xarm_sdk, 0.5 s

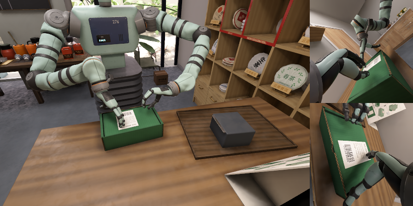R 468 -71 935, -4 -16 -99, 87 48 -12, 81, tips 13 -31 89, 18 110 90, 3 111 90. L 472 79 962, 11 -64 -76, -13 75 -65, 18, tips 13 -24 104, 18 -54 105, 3 -55 105. Base. Camera 999 -61 1336, -79 26 -55, 32 95 0
right.set_servo_cartesian([467.7, -71.3, 934.8, -173.1, 7.0, 119.7])
right.set_gripper_position(850)
right.move_thumb(12.6, -31.1, 89.0)
right.move_index(17.8, 110.1, 89.5)
right.move_middle(3.4, 111.2, 90.4)
left.set_servo_cartesian([471.7, 79.4, 962.2, -139.5, 0.0, -170.4])
left.set_gripper_position(188)
left.move_thumb(12.9, -24.2, 104.4)
left.move_index(17.9, -54.3, 105.3)
left.move_middle(3.4, -54.9, 105.2)
base.move(0.0, 0.0, 0.0)

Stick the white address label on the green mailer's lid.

right.set_servo_cartesian([467.0, -72.2, 931.0, -171.8, 6.8, 119.8])
right.move_thumb(11.9, -31.4, 89.1)
right.move_index(17.3, 110.4, 89.3)
right.move_middle(4.4, 105.1, 94.2)
left.set_servo_cartesian([479.5, 87.5, 943.1, -144.8, -0.1, -169.8])
left.set_gripper_position(187)
left.move_thumb(13.1, -24.0, 104.4)
left.move_index(18.5, -53.9, 105.6)
base.move(0.0, 0.1, 0.0)
